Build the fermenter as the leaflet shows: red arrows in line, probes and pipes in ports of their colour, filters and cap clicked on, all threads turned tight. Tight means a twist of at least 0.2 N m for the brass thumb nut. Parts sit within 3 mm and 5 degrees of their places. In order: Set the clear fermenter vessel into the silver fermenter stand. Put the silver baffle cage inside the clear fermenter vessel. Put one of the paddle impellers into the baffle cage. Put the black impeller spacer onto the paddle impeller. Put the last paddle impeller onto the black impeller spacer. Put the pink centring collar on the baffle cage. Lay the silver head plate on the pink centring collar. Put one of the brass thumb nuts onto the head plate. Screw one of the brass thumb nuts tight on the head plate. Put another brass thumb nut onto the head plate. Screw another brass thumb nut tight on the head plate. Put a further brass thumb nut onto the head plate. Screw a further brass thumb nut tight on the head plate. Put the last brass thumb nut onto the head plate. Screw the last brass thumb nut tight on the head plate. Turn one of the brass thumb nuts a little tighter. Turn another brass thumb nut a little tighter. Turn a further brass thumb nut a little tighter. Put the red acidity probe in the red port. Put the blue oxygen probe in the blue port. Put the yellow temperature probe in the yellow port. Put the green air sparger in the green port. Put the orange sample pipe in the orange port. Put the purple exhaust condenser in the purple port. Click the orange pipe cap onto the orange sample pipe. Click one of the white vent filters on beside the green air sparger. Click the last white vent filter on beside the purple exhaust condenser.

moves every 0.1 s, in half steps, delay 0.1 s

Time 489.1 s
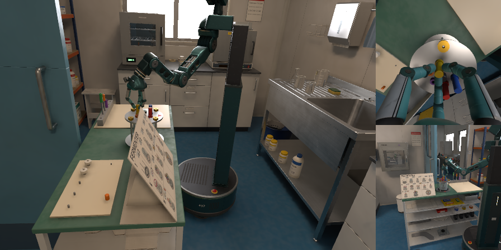C525 R440611542498600497593503536018t500484652i516509652m484509652e492587596

hold
Rt500497500i502501500
Rt500497500
hold
hold
hold
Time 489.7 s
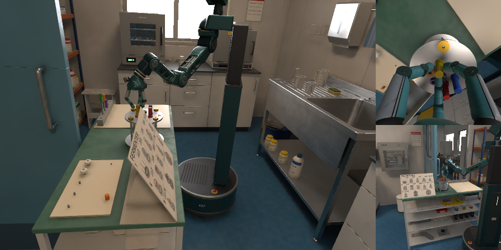C525 R440611542498600497593503536025t500479652i518510652m482510652e492587597

R500478500t500496500i503502500m497502500
R497456502
R481434512498506501500
R464434525498510501500
R439458541496518505500
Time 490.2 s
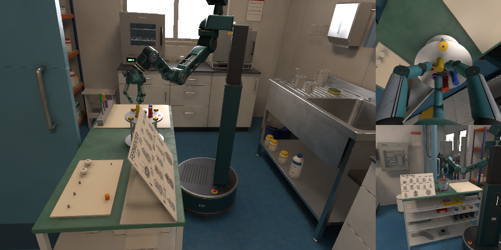C525 R438602543497600496594504534032t500476652i521512652m479512652e490583595

R419490556494522506500
R410508564494524506500
R410506567493524507500
R412504567493526507500
R415504571493526507500
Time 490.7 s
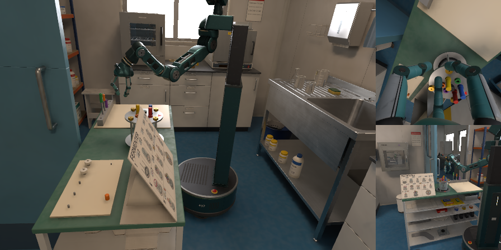C525 R415600559491599492599510512032t500475652i521512652m479512652e478581604

R415502571495524508500
R417504574495524508500
R420502575495524508500
R421502576494524509500
R421502576495522508500
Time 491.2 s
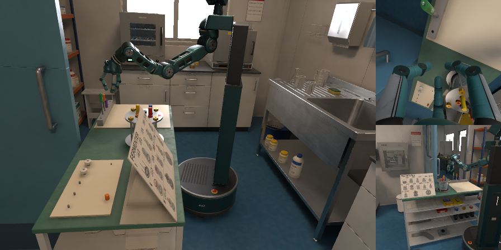C525 R395600576484598490598515492032t500475652i521512652m479512652e471579612

R424504579495522508500
R429510578496522509500
R435518572496520509500
R453526553497514507500
R471530533499508503500
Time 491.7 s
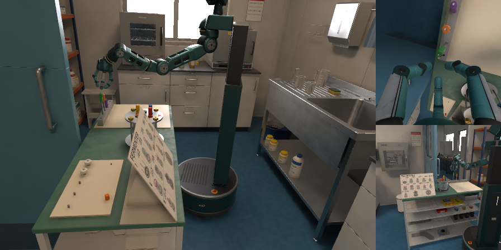C525 R377603595475596490594521474032t500475652i521512652m479512652e464576621

R488522515501504502500
hold
hold
R502500499
hold
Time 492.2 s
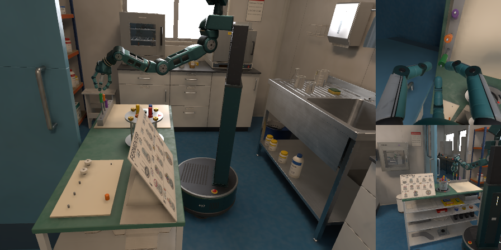C525 R374606598474596491593522471032t500475652i521512652m479512652e463576624

hold
hold
R501500497
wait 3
R501510502
R501522502
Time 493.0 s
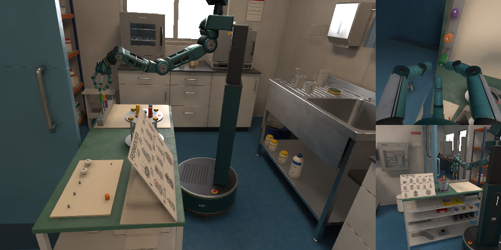C525 R374607598474596491593522471032t500475652i521512652m479512652e463576623

R501532502
R500536500
R500538500
R500534500
R500518500
